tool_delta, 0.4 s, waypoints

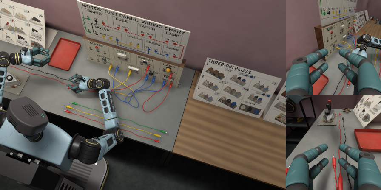R -390 1593 743, -89 41 20, 22 1 97, 23, tips 18 -19 131, 19 19 131, -19 19 131, -19 -19 131. L -495 1412 824, 92 29 27, 29 0 -96, 23, tips 19 19 131, 19 -20 131, -19 -19 131, -19 19 131. Base. Camera 1682, 2 92 39, 100 -2 0

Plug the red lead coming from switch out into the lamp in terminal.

R476501532505498497501t500500500i500500500m500500500r500500500 L500500500500500500501t500500500i500500500m500500500r500500500 B500500500
